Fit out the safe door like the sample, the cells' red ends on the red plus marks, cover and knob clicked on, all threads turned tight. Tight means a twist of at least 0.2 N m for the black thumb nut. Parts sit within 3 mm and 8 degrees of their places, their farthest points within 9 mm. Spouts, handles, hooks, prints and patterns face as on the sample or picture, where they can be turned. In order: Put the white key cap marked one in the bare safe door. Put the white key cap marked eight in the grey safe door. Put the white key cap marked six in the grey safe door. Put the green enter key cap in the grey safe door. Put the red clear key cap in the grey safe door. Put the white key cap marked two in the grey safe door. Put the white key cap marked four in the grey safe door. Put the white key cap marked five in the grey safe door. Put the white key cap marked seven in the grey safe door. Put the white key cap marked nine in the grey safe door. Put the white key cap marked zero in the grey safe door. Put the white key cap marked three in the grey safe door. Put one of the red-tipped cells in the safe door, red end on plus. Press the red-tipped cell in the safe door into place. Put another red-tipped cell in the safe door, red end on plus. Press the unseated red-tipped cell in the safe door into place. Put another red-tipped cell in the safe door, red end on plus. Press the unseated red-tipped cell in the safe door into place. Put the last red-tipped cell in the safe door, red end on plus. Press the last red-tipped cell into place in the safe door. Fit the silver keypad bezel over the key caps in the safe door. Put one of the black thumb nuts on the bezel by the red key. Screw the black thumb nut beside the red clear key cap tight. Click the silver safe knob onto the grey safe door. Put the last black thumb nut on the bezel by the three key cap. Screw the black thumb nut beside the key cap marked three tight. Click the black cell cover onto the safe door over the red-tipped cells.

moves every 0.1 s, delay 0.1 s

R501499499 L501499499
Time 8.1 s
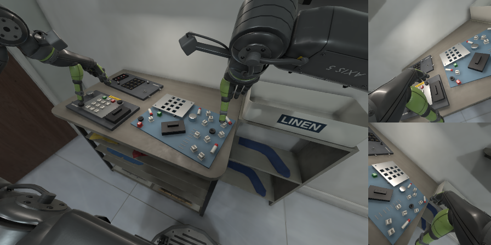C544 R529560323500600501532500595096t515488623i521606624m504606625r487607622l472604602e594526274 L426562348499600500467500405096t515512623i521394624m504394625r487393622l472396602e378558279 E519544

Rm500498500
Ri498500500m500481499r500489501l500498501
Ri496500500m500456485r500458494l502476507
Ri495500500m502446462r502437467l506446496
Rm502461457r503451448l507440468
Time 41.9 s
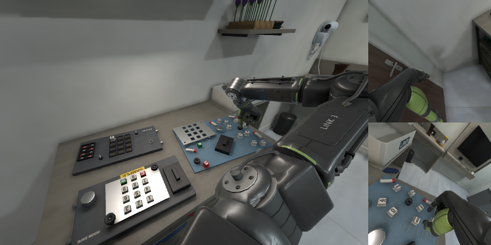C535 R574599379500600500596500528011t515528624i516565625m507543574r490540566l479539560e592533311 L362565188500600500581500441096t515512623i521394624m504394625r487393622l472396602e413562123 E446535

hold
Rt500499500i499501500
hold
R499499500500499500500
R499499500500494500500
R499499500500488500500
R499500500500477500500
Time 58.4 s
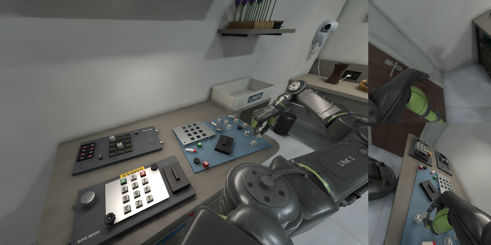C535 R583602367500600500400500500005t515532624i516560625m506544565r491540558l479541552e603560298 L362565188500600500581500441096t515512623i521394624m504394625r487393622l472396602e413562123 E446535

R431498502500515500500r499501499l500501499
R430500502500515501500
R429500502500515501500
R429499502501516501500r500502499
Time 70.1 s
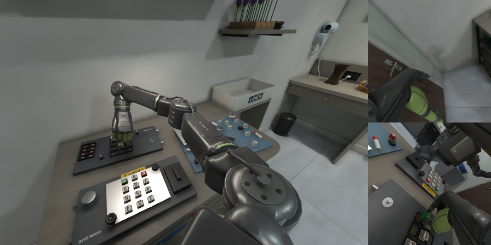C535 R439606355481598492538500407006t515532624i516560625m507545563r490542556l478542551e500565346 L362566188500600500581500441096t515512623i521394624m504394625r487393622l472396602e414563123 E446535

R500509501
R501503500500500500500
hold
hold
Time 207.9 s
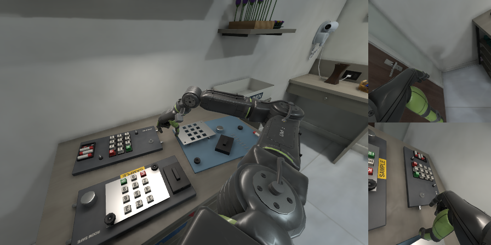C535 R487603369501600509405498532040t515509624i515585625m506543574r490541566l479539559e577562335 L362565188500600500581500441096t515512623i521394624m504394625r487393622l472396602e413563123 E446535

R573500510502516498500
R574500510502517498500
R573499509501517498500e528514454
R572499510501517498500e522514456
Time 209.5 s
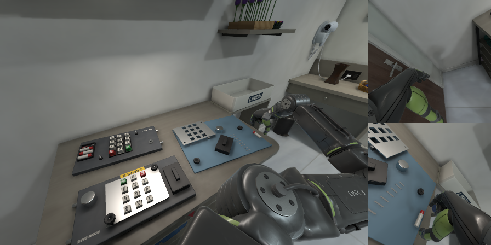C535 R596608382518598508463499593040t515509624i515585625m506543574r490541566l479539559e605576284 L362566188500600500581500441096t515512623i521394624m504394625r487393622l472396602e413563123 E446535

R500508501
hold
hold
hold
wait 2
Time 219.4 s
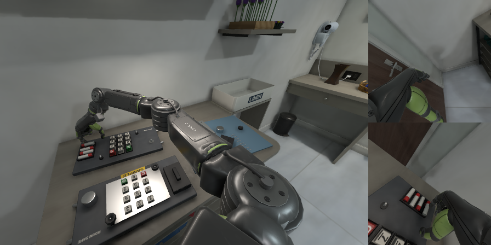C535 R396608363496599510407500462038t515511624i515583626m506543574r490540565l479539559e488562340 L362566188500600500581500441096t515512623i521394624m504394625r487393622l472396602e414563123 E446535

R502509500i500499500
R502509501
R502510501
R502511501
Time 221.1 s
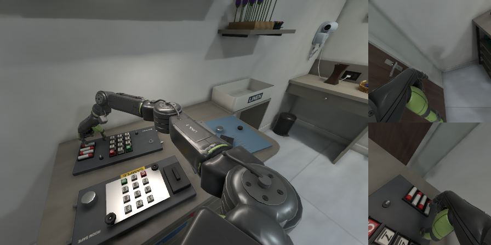C535 R396611364494599508407497462037t515511624i515582625m506543574r490540566l479539559e488564341 L362566188500600500581500441072t515512623i515395624m506457575r490460567l479462563e414563123 E446535

R501501501
R501492501501500498500 Lt500486501i500514501
R502478501501500500500t500503500i500495500 Lt500488500i500513500
R501470500500500501500t501520497i502481497m500500498r500500498l500500499 Lt500487500i500513500
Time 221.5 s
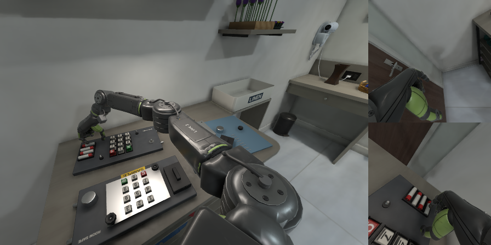C535 R397610364495600509407499462031t515515624i515579625m506543574r490540566l479539559e488563340 L362566188500600500581500441053t515500624i515407625m506457575r490460566l478461560e414563123 E446535

R501473499500500501500t503535490i504467490m500500497r500500497l501500497 Lt500488500i500511500
R501482499500500501500t500496501i500505501m500500501r500500501l500500501 Lt500494500i500505500m500500499r500500499
R501492500t499482503i498518504m500500502 Lt501479497i502521497m500500497r500500498l501500498
Rl500500502 Lt500498500i500501500m500499500r500499500l501500500
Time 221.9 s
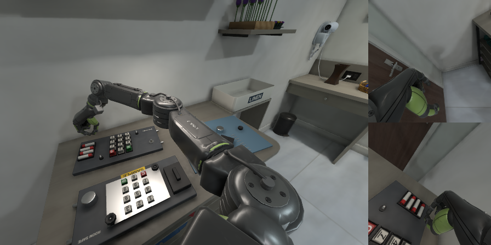C535 R397599364494599509408498462000t517538620i517557621m506543572r491540564l479539558e489559341 L362566188500600500581500441032t515486625i515422625m506457574r490460566l478461560e414563123 E446535

Lt500492499i500507499m499500500r500499500
Lt500507501i499491501m500500501r500500501
hold
hold
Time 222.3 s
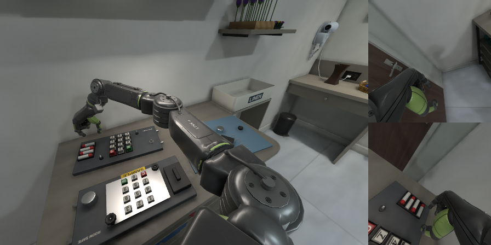C535 R397599364494599509407498462028t515517624i515577626m506543574r490540566l479539560e489559340 L362566188500600500581500441019t515478624i516429625m506456574r490460566l479461559e414563123 E446535

L503498500
L503497500
hold
hold
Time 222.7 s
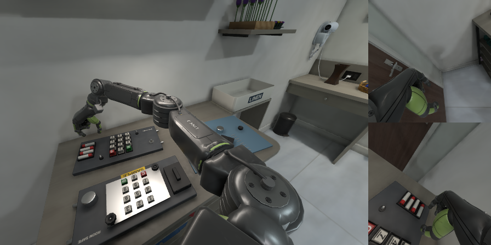C535 R397599364494599509407498462029t515516624i515577626m506543574r490540566l479539560e489559340 L363566188500600500581500441028t515483624i515423625m506457574r490460566l479461560e414563123 E446535

hold
B500500498
B500500491
B500500479
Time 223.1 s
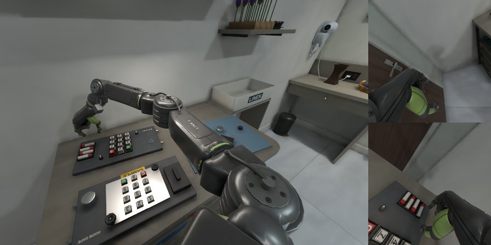C535 R397599364494599509407498462029t515516624i515577626m506543574r490540566l479539560e488559340 L363565188500600500581500441028t515483624i515423625m506457574r490460566l479461560e414563122 E446535

L502499501 B501499467
B501499456
B501499447
B501499439
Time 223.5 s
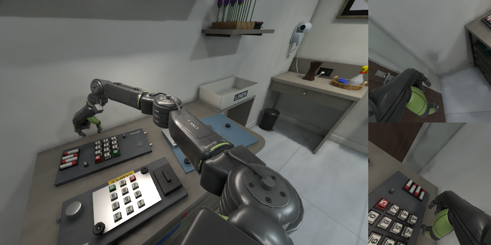C535 R397599364494599509407498462029t515516624i515577626m506543574r490540566l479539560e486559340 L363565188500600500581500441028t515483624i515423625m506457574r490460566l479461560e416563121 E446535

B501499432
B501499427
B501499423
B501499421
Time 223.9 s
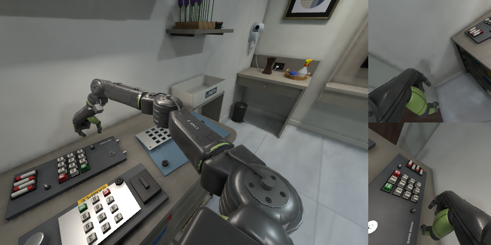C535 R397599364494599509407498462029t515516624i515577626m506543574r490540566l479539560e485559340 L363566188500600500581500441028t515483624i515423625m506457574r490460566l479461560e417563120 E446535

B501499421
B501499423
B501499427
B501499432
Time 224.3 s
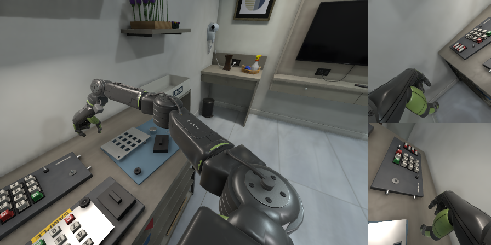C535 R397599364494599509407497462029t515516624i515577626m506543574r490540566l479539560e485559340 L363565188500600499581500441028t515483624i515423625m506457574r490460566l479461560e417563120 E446535

B501499439
B501499447
B500499457
B500500467
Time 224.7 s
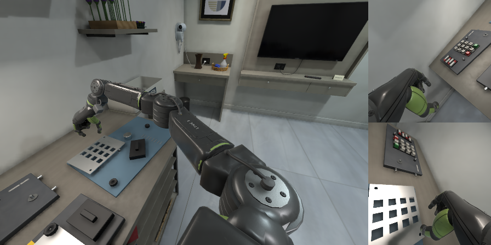C535 R397599364494599509407497462029t515516624i515577626m506543574r490540566l479539560e487559340 L363565188500600499581500441028t515483624i515423625m506457574r490460566l479461560e416563121 E446535

B500500478
B500500490
hold
hold
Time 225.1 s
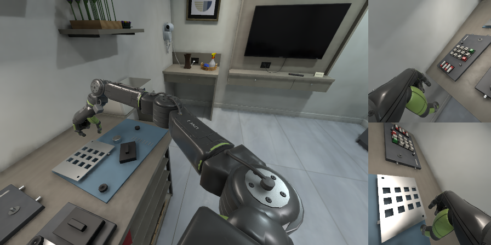C535 R397599364494599509407497462029t515516624i515577626m506543574r490540566l479539560e489559340 L363565188500600499581500441028t515483624i515423625m506457574r490460566l479461560e414563123 E446535

hold
hold
E501500
E512501
E537503
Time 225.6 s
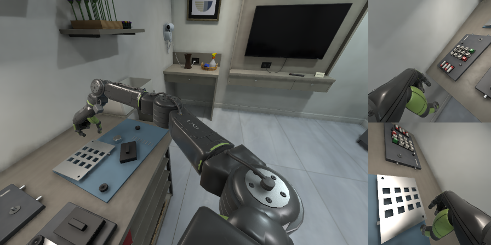C535 R397599364494599509407498462029t515516624i515577626m506543574r490540566l479539560e489559340 L363565189500600500581500441028t515483624i515423625m506457574r490460566l479461560e414563123 E446535

E570506
E603509
E628511
E643512
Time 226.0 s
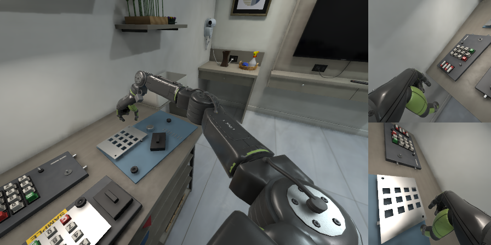C537 R444599389497599510400498492029t515516624i515577626m506543574r490540566l479539560e524558339 L358565232500600500559500419028t515483624i515423625m506457574r490460566l479461560e387562154 E463537

E645512
E635511
E613509
E580507
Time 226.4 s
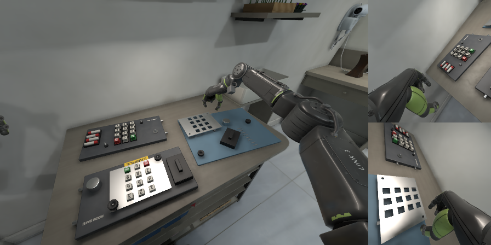C540 R547597392503599510414498550029t515516624i515577626m506543574r490540566l479539560e585557305 L387564312500600500503500400028t515483624i515423625m506457574r490460566l479461560e367561231 E498540

hold
hold
hold
hold
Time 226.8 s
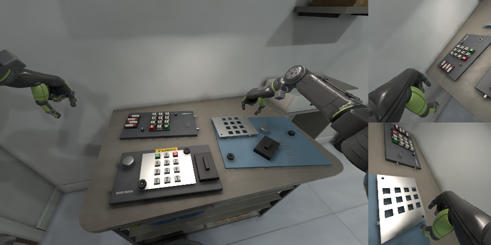C541 R581597379505599509426498567029t515516624i515577626m506543574r490540566l479539560e599556286 L408563334500600500482500402028t515483624i515423625m506457574r490460566l479461560e371560259 E510541

hold
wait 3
L501500500500500499500
L502503501500499498500
L503506503499497496500
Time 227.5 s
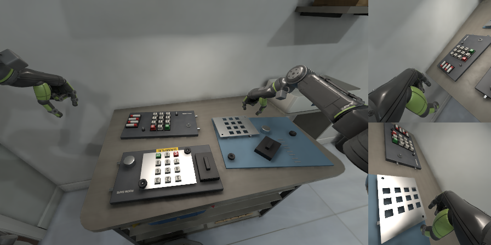C541 R581597379505599509426498567029t515516624i515577626m506543574r490540566l479539560e600556286 L408563334501600500482500402028t515483624i515423625m506457574r490460566l479461560e371560260 E510541

L505509506498496494500e502507506
L507512509498496492500e503513508
L510515511498495490500e504516509
L513517513497495489500e505517511
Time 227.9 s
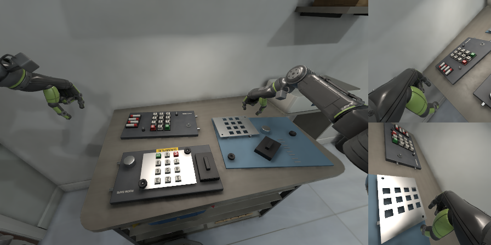C541 R581597379505599509426498567029t515516624i515577626m506543574r490540566l479539560e600556286 L411568338511599497488499401028t515483624i515423625m506457574r490460566l479461560e372564262 E510541

L517518515496494488500e507520514
L523520518496494488500e510520519
L529521520495495487500e512519521
L536521521495495487500e514518523
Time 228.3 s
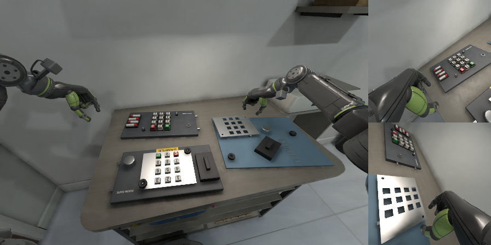C541 R581597379505599510426498567029t515516624i515577626m506543574r490540566l479539560e600556286 L420577345529596493495494400028t515483624i515423625m506457574r490460566l479461560e375572268 E510541

L543520522495495488500e517517526
L549518522494496489500e520514530
L555515521494498490500e524512533
L561513519494498491500e526508534
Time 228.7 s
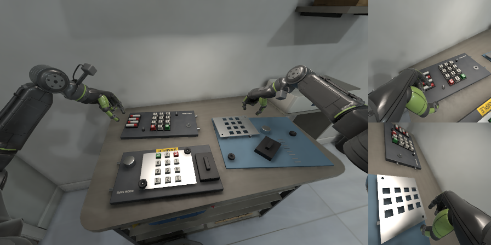C541 R581597379505599509426498567029t515516624i515577626m506543574r490540566l479539560e600556286 L439585355546588486499485401028t515483624i515423625m506457574r490460566l479461560e382579279 E510541

L566510517495498493500e529503535
L568508514496499495500e531497535
L570505511496500497500e532492534
L569503507497500499500e533486533
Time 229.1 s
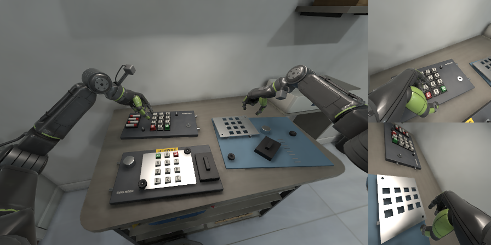C541 R581597379505599509426498567029t515516624i515577626m506543574r490540566l479539560e600556286 L468590362554582480499477403028t515483624i515423625m506457574r490460566l479461560e394581294 E510541

L567501504499500501500e535484531
L563499501501499503500e537480529
L558499499502499504500e536478525
L553499498503499505500e534473521
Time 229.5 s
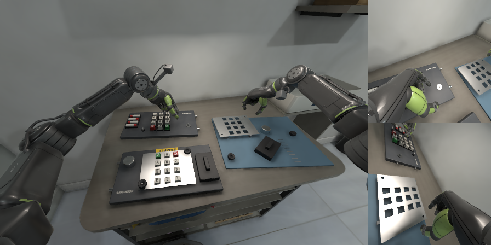C541 R581597379505599509426498567029t515516624i515577626m506543574r490540566l479539560e600556285 L496591364552583479500475403028t515483624i515423625m506457574r490460566l479461560e409574307 E510541

L547499498504499506500e534471518
L540498498506498506500e531470514
L533498499507498506500e529473511
L527498500507498506500e526475507
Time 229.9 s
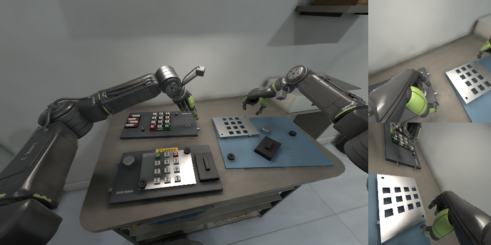C541 R581597379505599509426497567029t515516624i515577626m506543574r490540566l479539560e599556285 L515591363545588485504482402028t515483624i515423625m506457574r490460566l479461560e423561315 E510541

L523497501507498505500e525474505
L518498501507498505500e522478503
L513496502507498505500e518480501
L509496502506498504500e514484500
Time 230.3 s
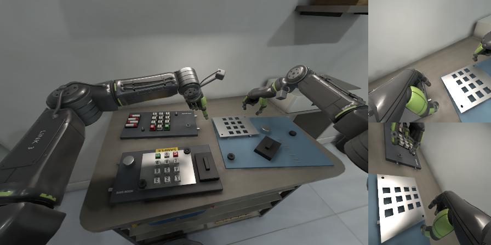C541 R581597379505599509426497567029t515516624i515577626m506543574r490540566l479539560e599556285 L524591365538593496508492401028t515483624i515423625m506457574r490460566l479461560e434550317 E510541

L506496502505498503500e513487500
L504497502504499502500e510491500
L502498501e506495500
L501499500501500500500
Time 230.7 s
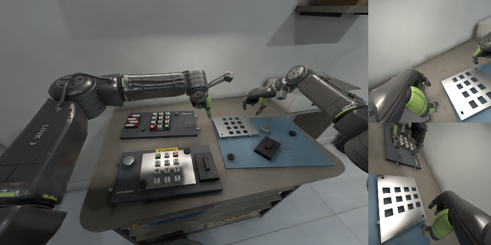C541 R581597379505599510426497567029t515516624i515577626m506543574r490540566l479539560e599556285 L527590366534594503510500401028t515483624i515423625m506457574r490460566l479461560e439544317 E510541

L500499499
hold
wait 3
L498499499
hold
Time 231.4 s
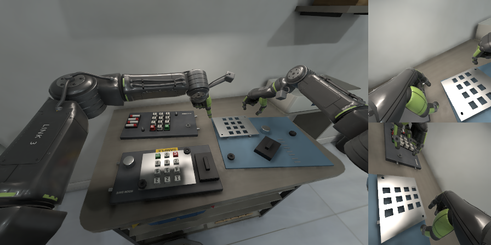C541 R581597379505599509426497567029t515516624i515577626m506543574r490540566l479539560e599556285 L527590366534594503510500401028t515483624i515423625m506457574r490460566l479461560e439544317 E510541

L498499499
hold
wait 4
R500499498499502501500 L500499500
R503499495497505503500 L503499500
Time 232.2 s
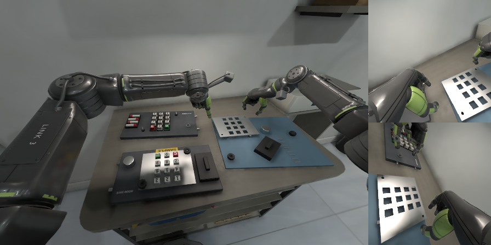C541 R581597379505599509426497567029t515516624i515577626m506543574r490540566l479539560e599556285 L527590366534594503510500401028t515483624i515423625m506457574r490460566l479461560e439544317 E510541

R506499491494509505500 L506500499
R510498487491515509500 L509504499
R514498484489520513500 L511509500
R516500482489522515500 L513515501
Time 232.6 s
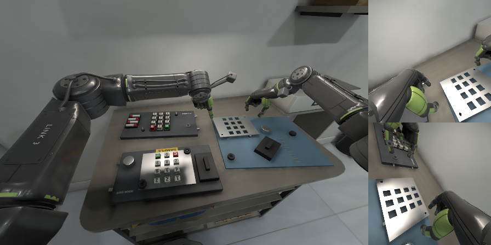C541 R584597375498600501436498577029t515516624i515577626m506543574r490540566l479539560e602556283 L529591367534594503510500401028t515483624i515423625m506457574r490460566l479461560e442545317 E510541

R515501482490522516500 L512519501
R513506483493519514500 L510522500
R510512486495515511500 L508521500
R506517491497510508500 L505520499e509509501
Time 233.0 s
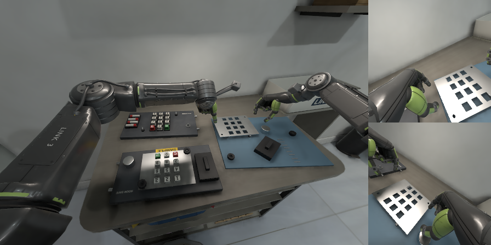C541 R589598368474596491463499593029t515516624i515577626m506543574r490540566l479539560e611559276 L535599367534594503510500401028t515483624i515423625m506457574r490460566l479461560e447549318 E510541

R502519496498505504500 L502517500
R499515498 L500511500
R498508499e499501500 L499506499
hold
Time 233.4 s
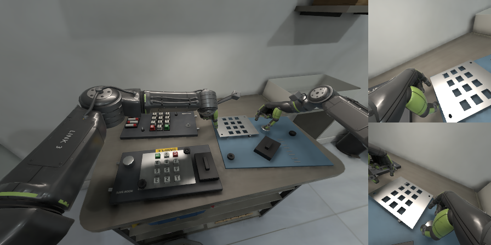C541 R591606366466594491473500596029t515516624i515577626m506543574r490540566l479539560e614563272 L537607367534594503510500401028t515483624i515423625m506457574r490460566l479461560e449553319 E510541

hold
hold
hold
hold
hold
